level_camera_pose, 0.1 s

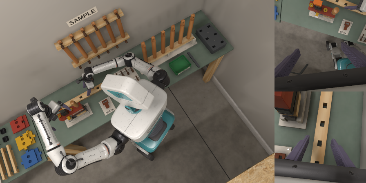R -592 1543 548, -37 90 -20, -48 0 88, 67. L -577 1146 239, 0 100 0, 58 0 82, 128. Base. Camera 1631, -11 94 32, 99 12 0
R352886387463590480452500588067 L356787310500600500558500582128 B500500500

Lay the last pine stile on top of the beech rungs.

R350890386 L356786310
